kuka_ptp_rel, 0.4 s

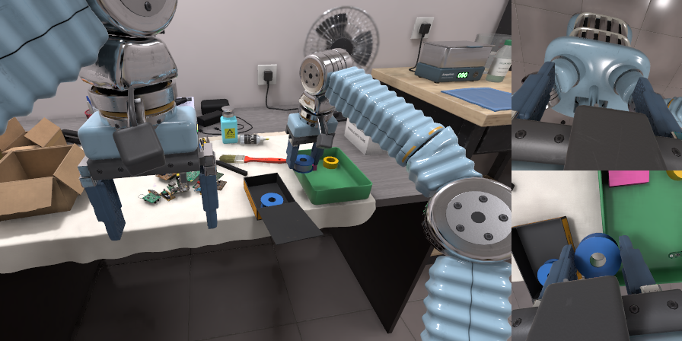R joints 17 33 56 59 -51 95 18, 601 -227 88, 26 2 -97, 8 -100 0, 52. L joints -71 11 -24 72 -10 113 44, 309 45 204, 0 0 -100, 0 -100 0, 94. Torso joints 244. Camera 61 -17 416, 83 -15 -53, -18 -98 0

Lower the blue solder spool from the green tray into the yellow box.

R: PTP_REL {A1 -7.25, A2 2.78, A3 -0.47, A4 2.68, A5 -1.99, A6 -0.94, A7 9.00}
R: GRIP(43.9)
L: PTP_REL {A1 0.03, A2 0.12, A3 -0.01, A4 -0.34, A5 0.02, A6 0.23, A7 -0.05}
SET_torso({t1 -1.1})
